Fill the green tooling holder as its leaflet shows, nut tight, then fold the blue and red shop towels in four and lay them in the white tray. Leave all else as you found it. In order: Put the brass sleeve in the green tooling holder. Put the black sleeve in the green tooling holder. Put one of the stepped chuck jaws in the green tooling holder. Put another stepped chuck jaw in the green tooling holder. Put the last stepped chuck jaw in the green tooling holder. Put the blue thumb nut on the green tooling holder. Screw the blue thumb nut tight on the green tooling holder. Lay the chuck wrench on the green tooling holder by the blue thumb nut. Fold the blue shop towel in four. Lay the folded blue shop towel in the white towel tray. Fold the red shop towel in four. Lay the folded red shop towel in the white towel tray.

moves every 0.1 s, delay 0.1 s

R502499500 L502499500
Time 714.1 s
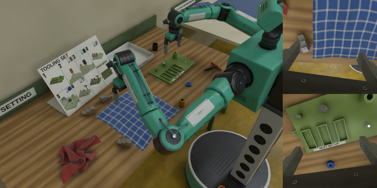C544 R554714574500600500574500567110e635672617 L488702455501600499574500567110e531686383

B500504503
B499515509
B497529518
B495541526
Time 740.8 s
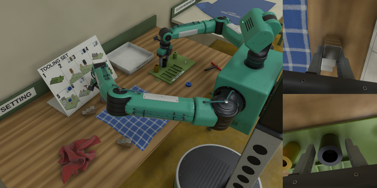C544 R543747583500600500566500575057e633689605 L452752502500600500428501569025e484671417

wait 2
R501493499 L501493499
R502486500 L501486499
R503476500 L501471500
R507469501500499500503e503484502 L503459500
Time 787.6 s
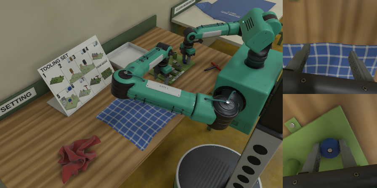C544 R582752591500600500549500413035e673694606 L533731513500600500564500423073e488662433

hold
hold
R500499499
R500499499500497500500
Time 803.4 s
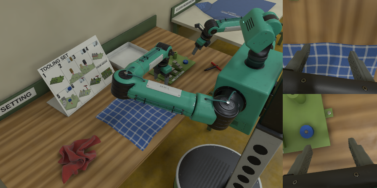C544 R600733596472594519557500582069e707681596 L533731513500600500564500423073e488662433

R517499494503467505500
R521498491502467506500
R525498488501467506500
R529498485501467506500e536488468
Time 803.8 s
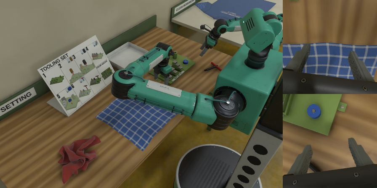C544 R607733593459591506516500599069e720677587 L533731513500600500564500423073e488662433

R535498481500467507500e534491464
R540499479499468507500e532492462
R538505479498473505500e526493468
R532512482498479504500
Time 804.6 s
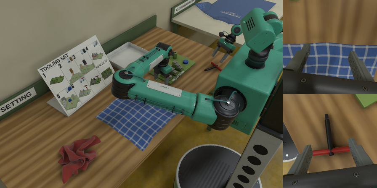C544 R630739581453585475453500588069e741671564 L533731513500600500564500423073e488662433

hold
hold
R497503498500500500495
R494508496500501500483
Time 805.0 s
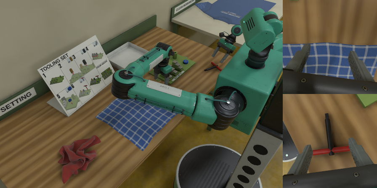C544 R630739581453585475453500588069e741671564 L533731513500600500564500423073e488662433

R492514493500502500500
R490518492500502500500
R490519492
R492518493500501500500
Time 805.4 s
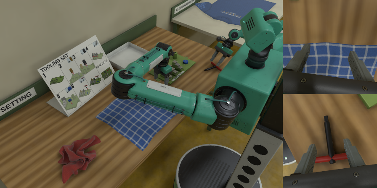C544 R626748579453585476455500589052e737671570 L533731513500600500564500423073e488662433

R494515496
R496511497501500500497
R498507497
R499503498
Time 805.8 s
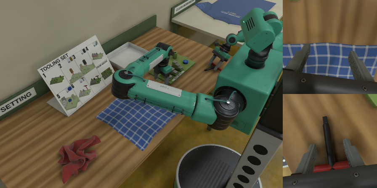C544 R624753578452585477456500590049e734672573 L533731513500600500564500423073e488662433

hold
R500500499
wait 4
R500500498500500500460
R500500498500500500460
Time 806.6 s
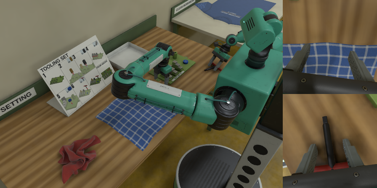C544 R624754578452585477456500590048e734672573 L533731513500600500564500423073e488662433

R500500498500500500460
R500500499500500500473
hold
hold
hold
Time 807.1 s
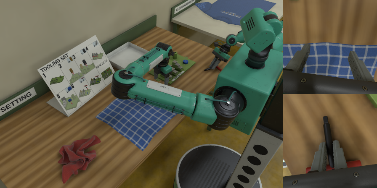C544 R624754577452585476456500590013e734672573 L533731513500600500564500423073e488662433

hold
R500494499
R500486499
R500473498e506503492
R500462499
R498455500501497498500
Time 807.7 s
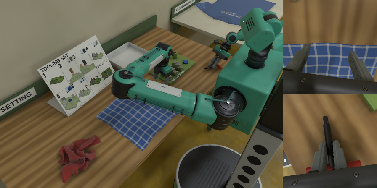C544 R624746577452585477456500590013e737672570 L533731513500600500564500423073e488662433

R494454501503493495500
R488463505506486490500
R483475508509479486500
R479485511513476485500
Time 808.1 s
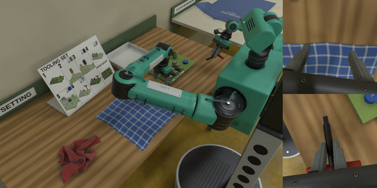C544 R620728579466591476442500581013e728675581 L533730513500600500564500423073e488662433

R478491511515475486500
R477494512516474487500
R476494513518474488500
R476494513519474490500e446505528
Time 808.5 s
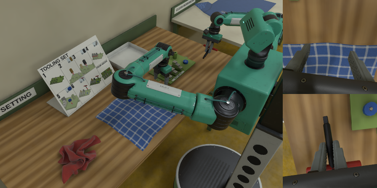C544 R611725585493599490415500553013e703681598 L533731513500600500564500423073e488662433

R475494514520474492500
R474493514521474494500
R473492514521474496500
R472492514521474498500
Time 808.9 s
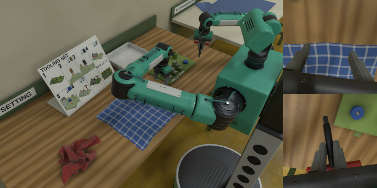C544 R601723591503599515402500521013e689682604 L533731513500600500564500423073e488662433

R471492514522473500500
R470492513522473502500
R469491512521474505500
R468491511520474507500
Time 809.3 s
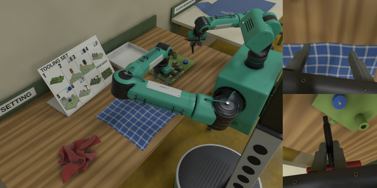C544 R589720598492589545402500481013e679682606 L533731513500600500564500423073e488662433

R468491511520474508500
R468492510519474510500
R468494508517474512500
R472503506514477512500
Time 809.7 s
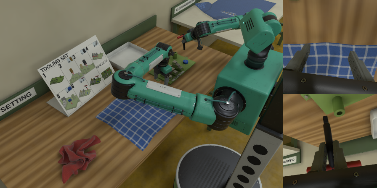C544 R573716604457567560419500441013e683684605 L533731513500600500564500423073e488662433

R479513504510483510500
R489516501506490506500
R496515499503495502500
R499509498
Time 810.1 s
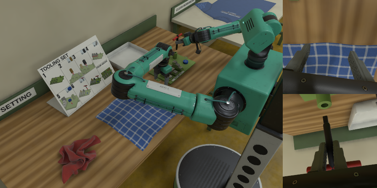C544 R565722606437554556433500426013e687688604 L533731513500600500564500423073e488662433

hold
hold
hold
R500500499501501501500
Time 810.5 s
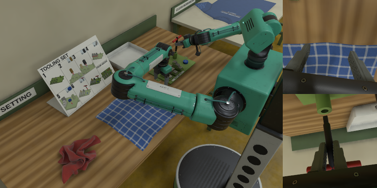C544 R565723606437554556434500425013e687688604 L533731513500600500564500423073e488662433

R499502499501502502500
R499503499501503502500
R499504499501503502500
R499504498e494501501
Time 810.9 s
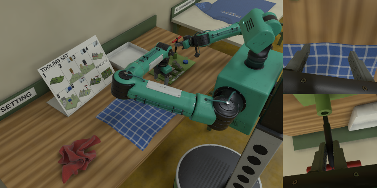C544 R564725606438551559431499428013e686689604 L533731513500600500564500423073e488662433

R500504498e497499501
R501503499
R501504499
R501507499
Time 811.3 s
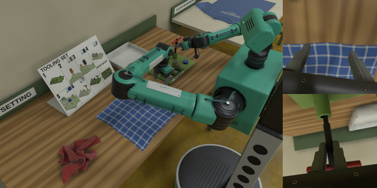C544 R564726606437550560431499428013e685689604 L533730513500600500564500423073e488662433

R501510499
R500512500
R500513500
R500514500
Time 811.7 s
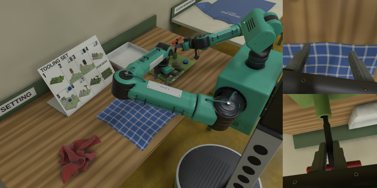C544 R565726606436548561431499428013e686690604 L534730513500600500564501423073e488662433

hold
hold
R500511500
R500507500
R500501500
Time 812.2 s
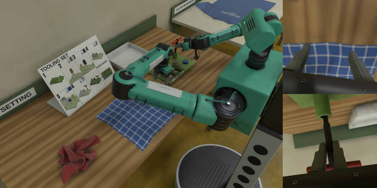C544 R565726606436548561431499428013e685690604 L533731513500600500564500423073e488663433

R500495500
R501491499
R501489498
R501493498501500500500
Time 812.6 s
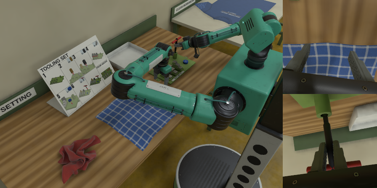C544 R564725606438551559431499428013e685689604 L533731514500600500564500423073e488662433

hold
hold
hold
R500501498
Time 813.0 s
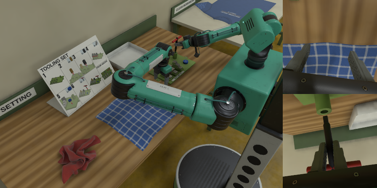C544 R564724606438551560431500428013e685688604 L533731513500600500564500423073e488662433

R500503498
R500503499
R501503499
R501503498
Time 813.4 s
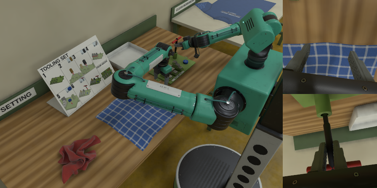C544 R564726606438551560431500428013e685689604 L533731513500600500564500423073e488662433

R500503498
R500504499
R500505499
R501505499
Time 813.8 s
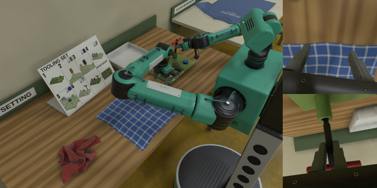C544 R564728606438551560431500428013e685690604 L533731513500600500564500423073e488662433

R501504498
R500502498
hold
R500499499
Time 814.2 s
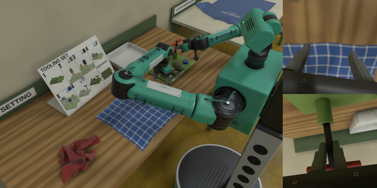C544 R564730606438551560431500428013e685691604 L533731513500600500564500423073e488662433

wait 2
R501501498
R501505498
R500509499
R500512498
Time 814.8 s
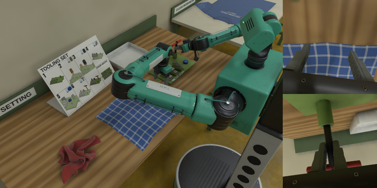C544 R565731606438551560431500428013e685691604 L533731513500600500564500423073e488662433

R500511498
R500508498
R500504498
R500502498
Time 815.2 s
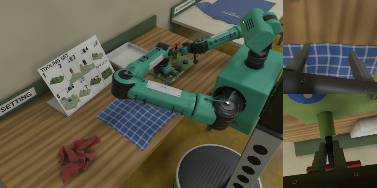C544 R564737606438551560431500428013e684693604 L533731513500600500564500423073e488662433

hold
hold
R500499499499499500519
hold
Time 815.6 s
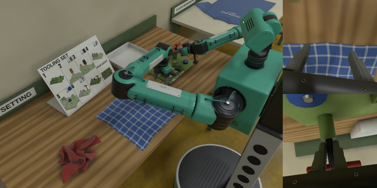C544 R564738606438551560431500428014e684693604 L533731513500600500564500423073e488662433

R501499499500500500500
hold
hold
hold
R504497495
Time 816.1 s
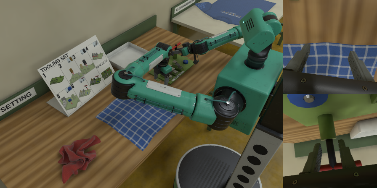C544 R565738606438551559431500427032e685693604 L533731513500600500564500423073e488662433

R510496490
R517492484498500498500
R523487479496501495509
R526480476491503491500
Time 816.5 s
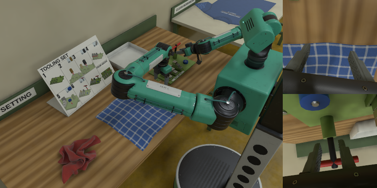C544 R572735600440555558431500428038e689691603 L533731513500600500564500423073e488662433

R527478475486506487509
R525482476484513486500e484486506
R521488478484520486505
R517493480484525489500
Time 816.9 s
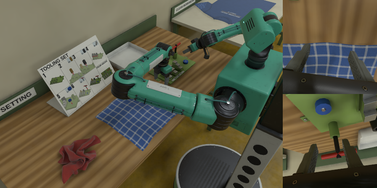C544 R581728591458574552421499439052e688686604 L533730513500600500564500423073e488662433

R515498481485528491504
R513500482486530493500
R511501481487530495505
R510502481487530497500e477502503
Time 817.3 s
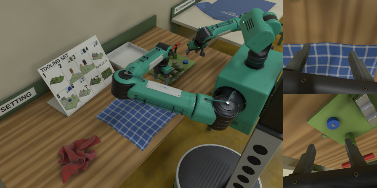C544 R588727582492590543402499482061e670686608 L533731513500600500564500423073e488662433

R509503481487530499504e485494502
R508503481487530501500e492494501
R507502481487530502504e499499501
R507503481487530503500
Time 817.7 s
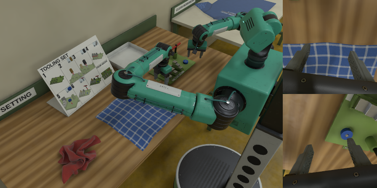C544 R591729575505596527403499523069e667684608 L533731513500600500564500423073e488662433

R506503481488530505504
R506502481489529507500
R505501482490527507500
R503501486492522506500
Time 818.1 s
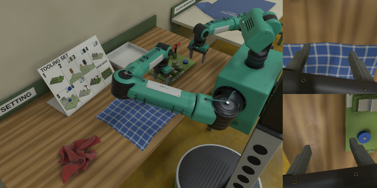C544 R594730566504600505426500567073e673686607 L533731513500600500564500423073e488662433

R502501491495515504500
R501500495498507502500
R500499498500502501503
hold
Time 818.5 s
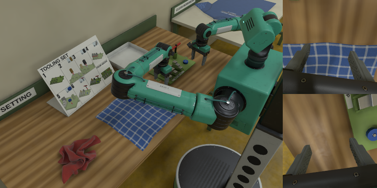C544 R595731564500600500436500577076e676687607 L533731513500600500564500423073e488662433

hold
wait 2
B501503501
B503511505
B505523510
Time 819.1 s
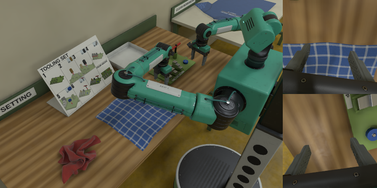C544 R594731564500600500436500577076e673687606 L533730513500600500564500423073e486662431

B508535514
B511544518
B512552521
B513558524
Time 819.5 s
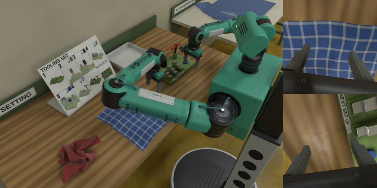C544 R578731552500600500433500574076e657687599 L519731499500600500567500426073e477662417

B514560525
B514560525
B514559525
B513554523
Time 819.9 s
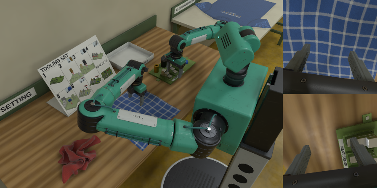C544 R550731530500600500427500569076e626687582 L495731473500600500572500431073e460662388

B511546519
B508538516
B506527512
B504515506
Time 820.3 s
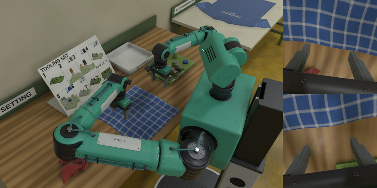C544 R527731509500600500423500564076e598687566 L476731448500600501577500436073e446662360

hold
hold
hold
hold
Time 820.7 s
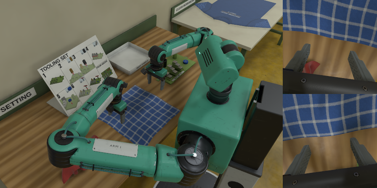C544 R526731508500600500423500563076e597687565 L475730446500600500577500436073e445662359

hold
hold
hold
R501499499
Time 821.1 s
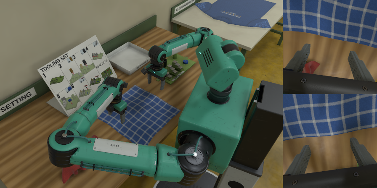C544 R525731507500600500423500563076e597687565 L475731446500600500577500436073e445662359

hold
hold
R501506498500500500494 L501507499500500500497
R501514498500500500482 L502515499500500500485
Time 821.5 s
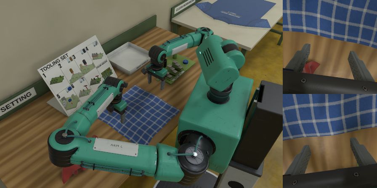C544 R525732507500600500423500563075e597687565 L475732446500600500577500436070e445663359

R501524499 L504526499500499500500
R501531498500499500492 L505534499500499500492
R501534498 L504537499
R501533498 L504534499e499518506
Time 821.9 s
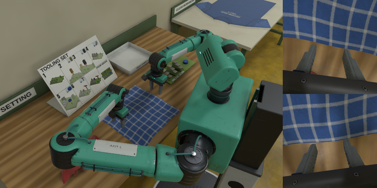C544 R526743507500600500422500563050e598691564 L476744446500600500578500437050e444669361

R501527498 L503528498500499500500e499513503
R500520499 L501520499
R500512499 L500512499
R500505499 L500506499
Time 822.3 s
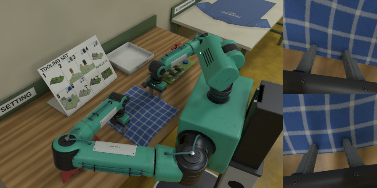C544 R526755507500600500422500563050e599695564 L477755446500600499578500438050e444675363

hold
hold
R500502499500500500490 L500503499501500500490
R500502499500500500490 L500502499501500500490
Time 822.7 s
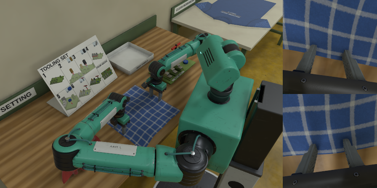C544 R526755507500600500422500563041e598696564 L477755446500600500578499438041e444676363

R500502499500499500490 L500502499501500500490
R501502499500499500490 L500502499500500501490
R501502499500500501490 L500502499500500501490
R501502499500500500490 L500502499500499500490
